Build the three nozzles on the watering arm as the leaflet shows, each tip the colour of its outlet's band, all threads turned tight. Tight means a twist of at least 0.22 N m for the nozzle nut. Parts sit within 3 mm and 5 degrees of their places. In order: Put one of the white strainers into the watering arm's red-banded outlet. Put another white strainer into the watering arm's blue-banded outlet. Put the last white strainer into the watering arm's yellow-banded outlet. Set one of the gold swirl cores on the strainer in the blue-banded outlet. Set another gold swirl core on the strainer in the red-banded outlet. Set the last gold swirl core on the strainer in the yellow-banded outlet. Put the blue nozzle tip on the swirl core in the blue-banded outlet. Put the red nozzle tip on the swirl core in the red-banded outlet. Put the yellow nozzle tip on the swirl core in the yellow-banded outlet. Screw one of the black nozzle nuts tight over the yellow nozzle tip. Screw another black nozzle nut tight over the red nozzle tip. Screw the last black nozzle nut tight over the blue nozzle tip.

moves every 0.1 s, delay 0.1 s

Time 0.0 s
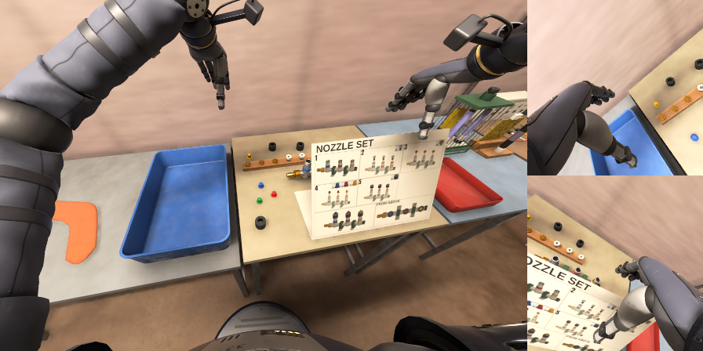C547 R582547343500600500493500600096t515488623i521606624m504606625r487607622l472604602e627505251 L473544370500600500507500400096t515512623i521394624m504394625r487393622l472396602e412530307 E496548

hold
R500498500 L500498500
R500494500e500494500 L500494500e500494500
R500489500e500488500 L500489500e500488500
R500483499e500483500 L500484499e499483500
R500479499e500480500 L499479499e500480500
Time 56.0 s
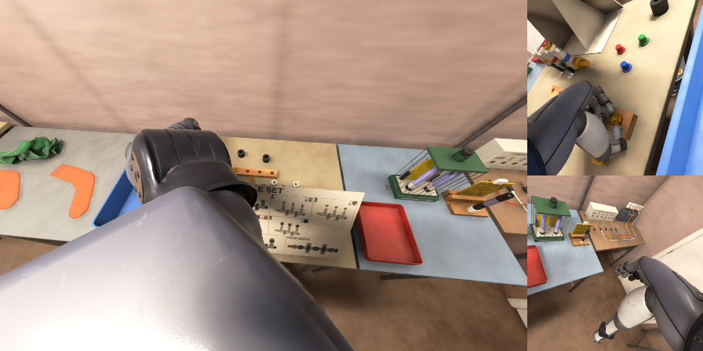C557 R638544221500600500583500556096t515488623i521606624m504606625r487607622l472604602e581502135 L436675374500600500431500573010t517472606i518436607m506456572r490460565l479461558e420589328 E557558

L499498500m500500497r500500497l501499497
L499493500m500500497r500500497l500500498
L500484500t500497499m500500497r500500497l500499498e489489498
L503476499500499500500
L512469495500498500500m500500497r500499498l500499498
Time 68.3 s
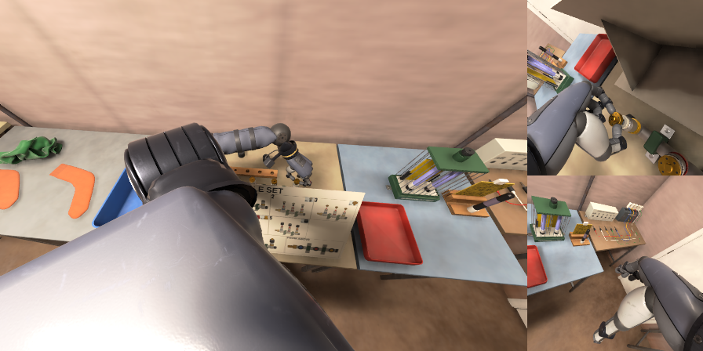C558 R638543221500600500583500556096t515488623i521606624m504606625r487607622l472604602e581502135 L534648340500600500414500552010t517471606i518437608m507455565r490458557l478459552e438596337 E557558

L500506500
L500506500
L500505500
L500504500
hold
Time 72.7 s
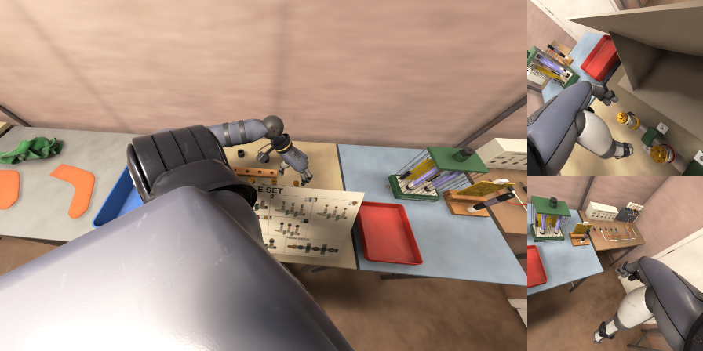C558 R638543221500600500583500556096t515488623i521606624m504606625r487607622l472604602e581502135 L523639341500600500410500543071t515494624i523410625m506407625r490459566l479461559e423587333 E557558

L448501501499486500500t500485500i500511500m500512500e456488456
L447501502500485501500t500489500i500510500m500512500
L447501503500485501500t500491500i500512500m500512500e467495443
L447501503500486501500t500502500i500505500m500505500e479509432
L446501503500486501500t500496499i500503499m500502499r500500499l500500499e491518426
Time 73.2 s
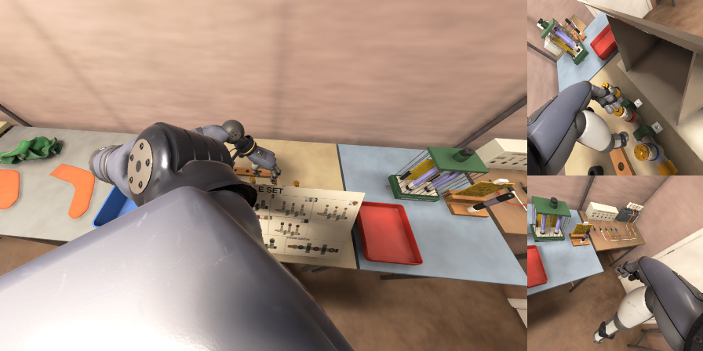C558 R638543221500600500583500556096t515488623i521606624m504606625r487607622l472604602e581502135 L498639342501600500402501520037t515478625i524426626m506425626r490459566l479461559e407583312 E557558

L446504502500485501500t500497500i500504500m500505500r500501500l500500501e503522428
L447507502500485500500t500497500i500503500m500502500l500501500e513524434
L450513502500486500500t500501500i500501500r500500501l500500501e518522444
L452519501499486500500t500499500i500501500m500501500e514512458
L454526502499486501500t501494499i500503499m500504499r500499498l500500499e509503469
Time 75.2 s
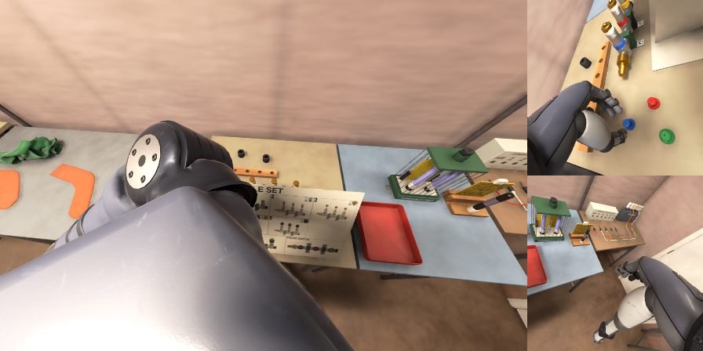C558 R638543221500600500583500556096t515488623i521606624m504606625r487607622l472604602e581502135 L442664345500600500408500460026t515474624i524433625m506432625r490460566l478461560e406588266 E557558

Le483474516
L500500499
hold
hold
hold
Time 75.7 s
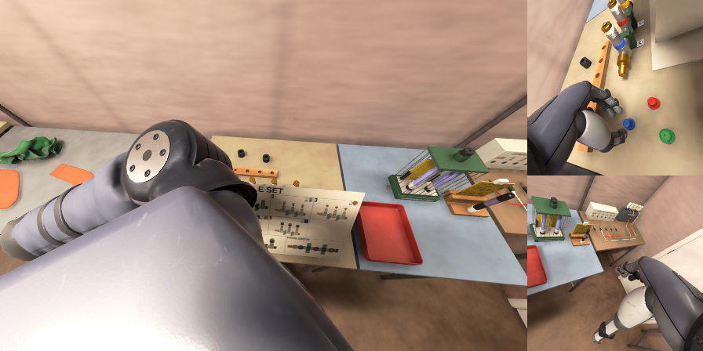C558 R638543221500600500583500556096t515488623i521606624m504606625r487607622l472604602e581502135 L442664345500600500408500460026t515474624i524433625m506432625r490460566l478461560e399577272 E557558

hold
L501507502e505509499
L502513503e510519497
L503517502e514524495
L502517501e515524494
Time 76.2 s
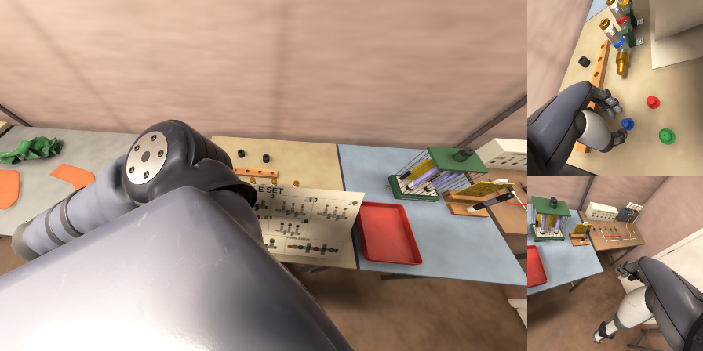C558 R638543221500600500583500556096t515488623i521606624m504606625r487607622l472604602e581502135 L442667345500600500408500460026t515474624i524433625m506432625r490460566l478461560e402582271 E557558

L501513500e513519495
L500508500e509512496
Le505506498
L500501500
hold
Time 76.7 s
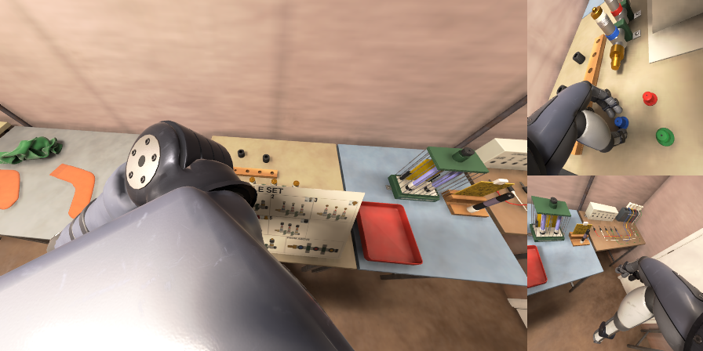C558 R638543221500600500583500556096t515488623i521606624m504606625r487607622l472604602e581502135 L443673345500600500408500460026t515474624i524433625m506432625r490460566l478461560e407590269 E557558

L500500500
Lt500496500i500503500m500504500
Li500504500m500505500
Lt500496500i500504500m500505500
Lt500496500i500504500m500505500
Li500504500m500505500
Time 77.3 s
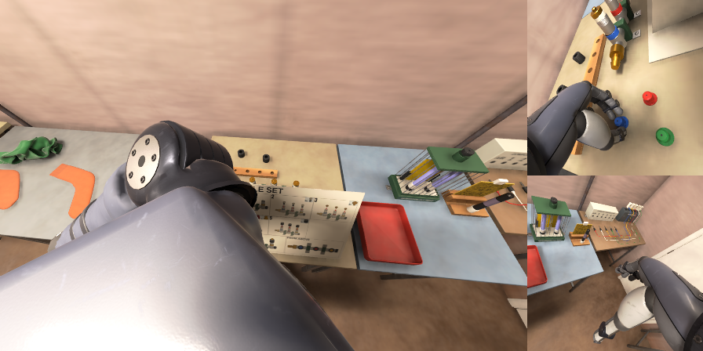C558 R638543221500600500583500556096t515488623i521606624m504606625r487607622l472604602e581502135 L443673345500600500408500460018t515470624i524437625m506437625r490460566l478461560e407590269 E557558

Lt500496500i500504500m500505500
Lt500496500i500505500m500505500
Lt500501500i500505500m500505500
Lt500497499i500501499m500501499l501500499
Lt501491497i499501498m500502498r500500497l501500498
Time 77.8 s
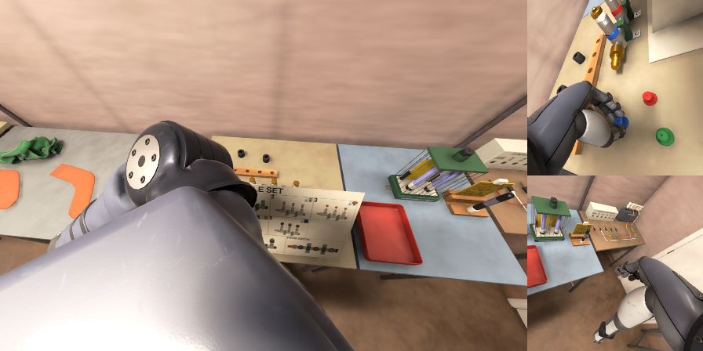C558 R638543221500600500583500556096t515488623i521606624m504606625r487607622l472604602e581502135 L443673346500600500408500460010t515469625i524443626m506444626r490460566l478461560e407590269 E557558

L500500500i499500499l501500497
L500497500i499503500m500503499r500500497
L500492500t500494499r500500497l500500497e502502495
L502485500500503500500i500505499r500500497e504504493
L506478499500506500500r500500497l500500498e504504494
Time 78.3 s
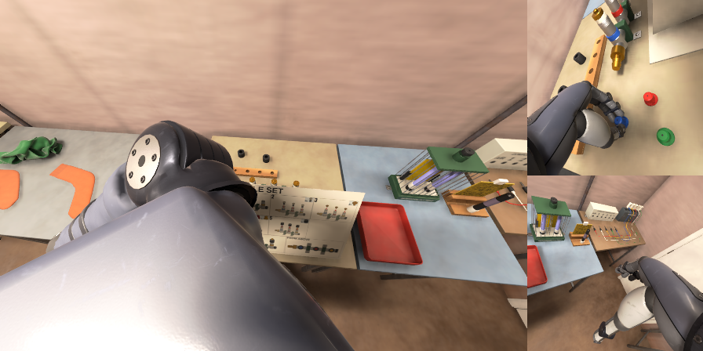C558 R638543221500600500583500556096t515488623i521606624m504606625r487607622l472604602e581502135 L443671345500600500408500460009t515466624i523441626m507443625r490460562l479461556e408590268 E557558

L514470499500510500500r500500497l500499498e501501499
L523465499500514500500e501502504
L531464500500516500500e507511507
L535466499500516500500t501493498i499503499r500499499l500499499e508514512
L538467499500516500500e501507520
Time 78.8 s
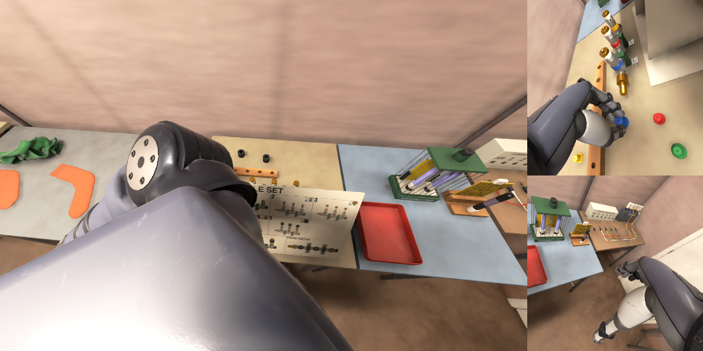C558 R638543221500600500583500556096t515488623i521606624m504606625r487607622l472604602e581502135 L454653345500600501402500482009t515466624i524442626m507443625r490460559l479460553e411595270 E557558

L539468499499517500500e495500529
L541471498499517500500r499499499e496500534
L543476498500516499500
L543482499500515499500
L541489499499514500500
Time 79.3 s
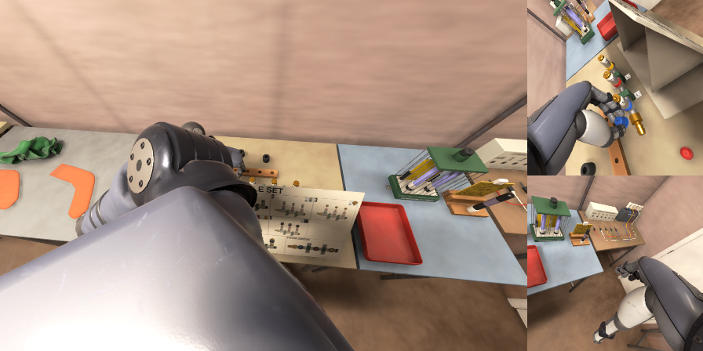C558 R638543221500600500583500556096t515488623i521606624m504606625r487607622l472604602e581502135 L476638344500600501401500513009t515466624i524442626m507443625r490458557l478459553e410596288 E557558

L532497499500512500500
L521504499500508499500
L510504499500504499500
hold
hold
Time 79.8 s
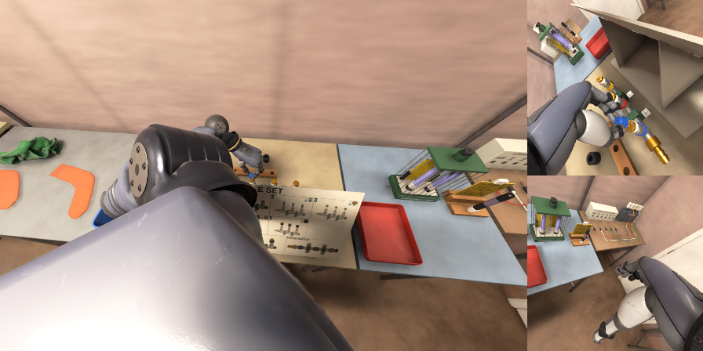C558 R638543221500600500583500556096t515488623i521606624m504606625r487607622l472604602e581502135 L489637344500600500404500528009t515466624i524442626m507443625r490458557l478459553e412597298 E557558

hold
hold
Le490486508
Le481470517
Le479463522
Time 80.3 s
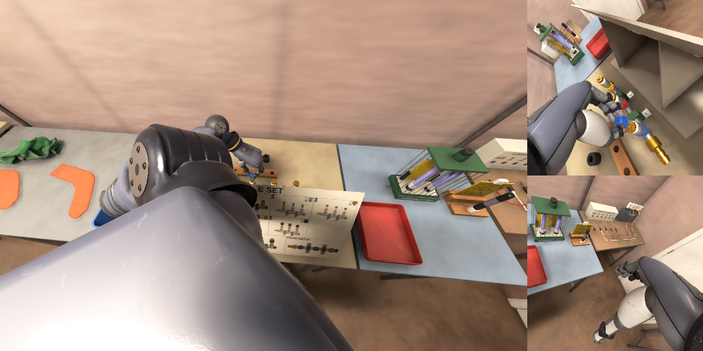C558 R638543221500600500583500556096t515488623i521606624m504606625r487607622l472604602e581502135 L489637344500600500404500528009t515466624i524442626m507443625r490458557l478459553e411595299 E557558

Le482462522
Le486462522
L500500501e489461523
Le493463523
L500500500e496468520
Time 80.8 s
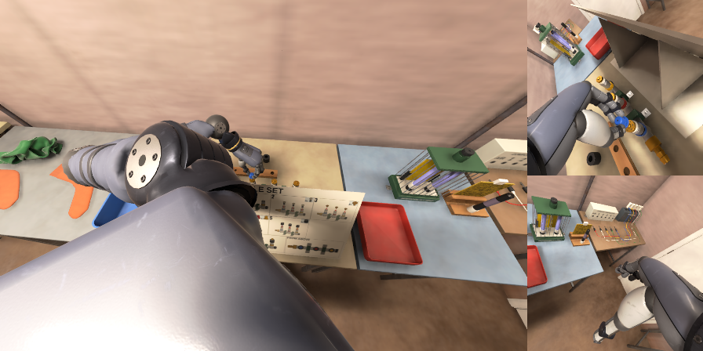C558 R638543221500600500583500556096t515488623i521606624m504606625r487607622l472604602e581502135 L489638344500600500404500528009t515466624i524442626m507443625r490458557l478459553e402575311 E557558

Le498482511
hold
hold
hold
hold
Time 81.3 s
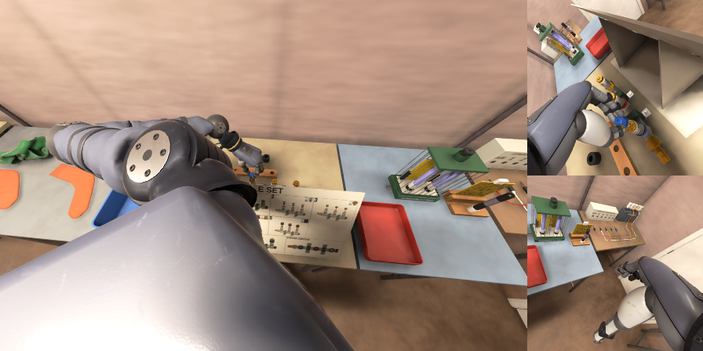C558 R638543221500600500583500556096t515488623i521606624m504606625r487607622l472604602e581502135 L489637344500600500404500528009t515466624i524442626m507443625r490458557l478459553e401566316 E557558

L500505500
L500509501e502508498
L500510501e503514495
L500509500e502513494
L500508500e502511495
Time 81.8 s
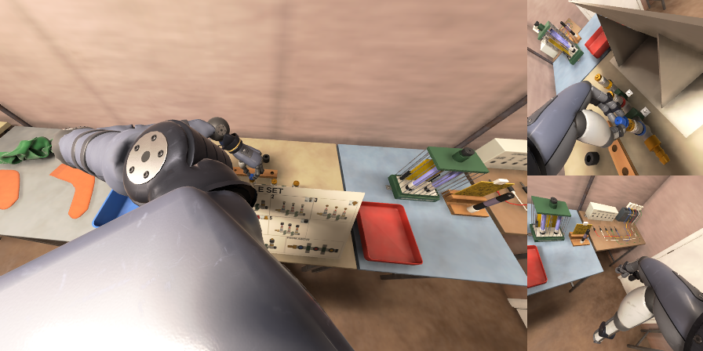C558 R638543221500600500583500556096t515488623i521606624m504606625r487607622l472604602e581502135 L489641344500600500404500528009t515466624i524442626m507443625r490458557l478459553e402571315 E557558

L500506500e502510495
L500505500e502511494
L500504499e502510494
Le501506496
hold
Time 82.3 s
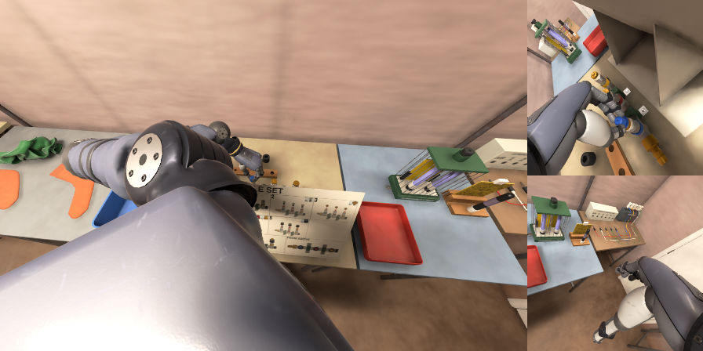C558 R638543221500600500583500556096t515488623i521606624m504606625r487607622l472604602e581502135 L489644344500600500404500528009t515466624i524442626m507443625r490458557l478459553e403575312 E557558

hold
Lt501497499i500502499m500502499
Lt499500500i500501500m500501500e501506496
Lt500501500i500498500m500498500
Lt500502500i500497500m500497500
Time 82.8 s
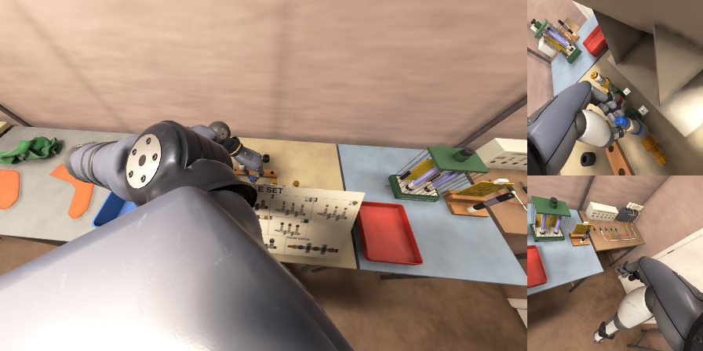C558 R638543221500600500583500556096t515488623i521606624m504606625r487607622l472604602e581502135 L489644344500600500404500528010t515467624i524441626m507443626r490458557l478459553e403576311 E557558

Lt500504500i500496500m500496500
Lt500507500i500492500m500491500r500500502l500500502
Lt500505500i500494500r500502503
Lr500501506l501502503
Ll501502503
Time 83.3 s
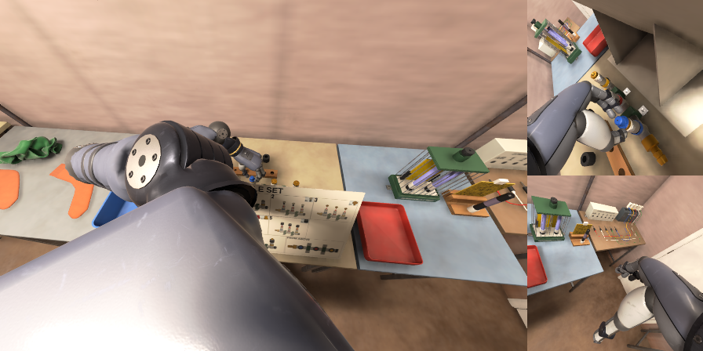C558 R638543221500600500583500556096t515488623i521606624m504606625r487607622l472604602e581502135 L489644344500600500404500528026t515474624i524433626m507433625r490460560l478459554e403577311 E557558

Lr500500504l501501504
Ll500500503e502504498
Lr500500502e502507495
L500494500l500500501e502509492
L499484500500498500500e501510488
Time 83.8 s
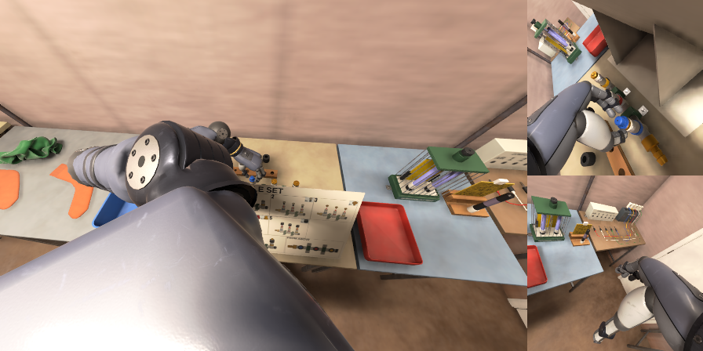C558 R638543221500600500583500556096t515488623i521606624m504606625r487607622l472604602e581502135 L489643344500600500404500528027t515474624i524433626m507433625r490460566l478461559e403580309 E557558

L490481496500494500500e498512472
L474485491500489500500e496515449
L462494487500485500500e501519432
L458504485500484500500e510523426
L460514486500483500500e520524430
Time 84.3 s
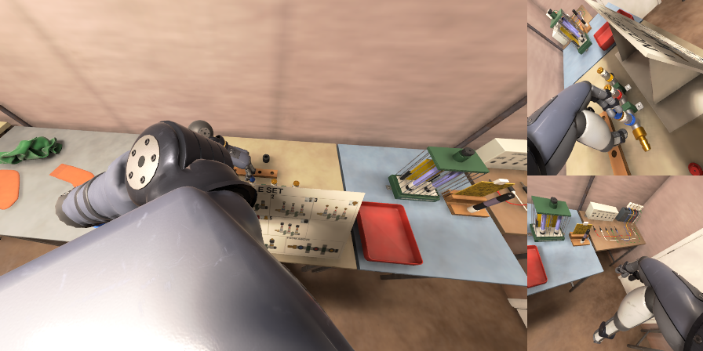C558 R638543221500600500583500556096t515488623i521606624m504606625r487607622l472604602e581502135 L477637340501600500401501510027t515474624i524433626m507432625r490460566l478461559e403586289 E557558

L464523488500483501500e520515441
L468529489499483501500e516505453
L470532490500483501500
L472534491500484500500
L474534491500484500500
